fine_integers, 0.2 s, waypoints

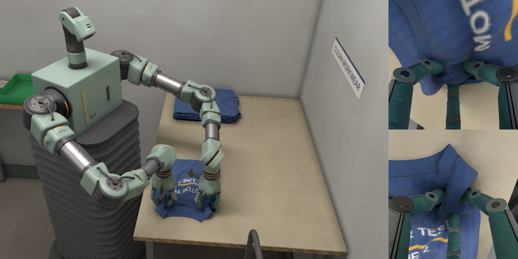R 390 -7 822, -1 1 -100, -100 7 1, 28, tips 0 -23 147, 15 9 148, -21 13 147. L 549 71 823, 0 0 -100, -43 90 0, 25, tips 0 26 146, 20 -12 147, -11 -6 148. Base. Camera 974 -893 1936, -38 72 -58, 87 49 4
39020,-714,82219,-21364,23002,163,2761,0,-2276,14704,1545,919,14787,-2072,1341,14721,54855,7114,82320,-6884,30647,-44,2509,0,2578,14646,1957,-1223,14688,-1108,-636,14788,0,0,0

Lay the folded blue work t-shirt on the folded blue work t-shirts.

39208,-732,81838,-21392,23028,142,737,0,-1223,14253,240,167,13988,-820,487,14071,54685,7207,81991,-6907,30654,-2,902,0,2566,14741,1919,-1162,14619,-412,-236,14683,-1,6,1
